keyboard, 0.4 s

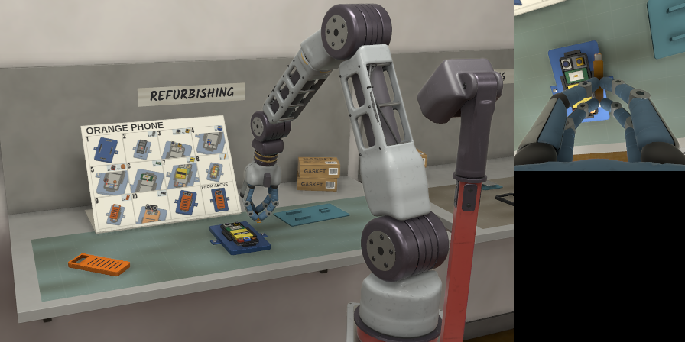R 7 585 1575, -12 97 20, 97 7 24, 0, tips 18 -6 147, 18 8 147, -18 8 147, -18 -8 147. Base. Camera 661, 0 29 96, 100 -1 0

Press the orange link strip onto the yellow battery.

> a27 f23 s30 k8 q7 l6
